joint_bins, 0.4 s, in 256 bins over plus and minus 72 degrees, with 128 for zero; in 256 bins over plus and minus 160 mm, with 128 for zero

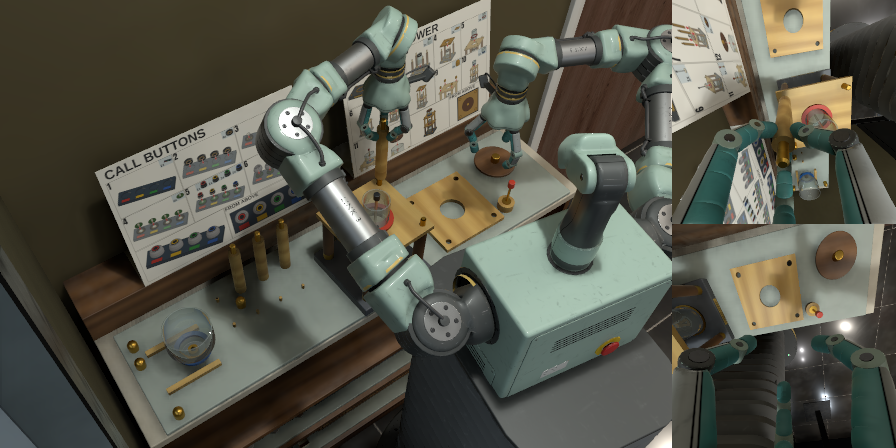R joints 108 39 -92 117 -110 112 -18, 419 -161 264, 0 0 -100, -52 -86 0, 70, tips 0 -43 147, 37 22 146, -37 21 146. L joints 118 21 -98 89 -102 113 -118, 493 72 342, 1 1 -100, -85 -52 -1, 18, tips 0 16 145, 15 -9 146, -15 -8 146. Torso joints 330. Base. Camera -392 571 1345, 56 -25 -79, -41 -91 0

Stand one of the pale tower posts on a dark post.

128 128 128 128 128 128 128 127 128 128 128 128 128 128 128 128 128 125 129 128 131 126 125 132 33 128 128 128 128 128 128 128 128 128 128 128 128 128
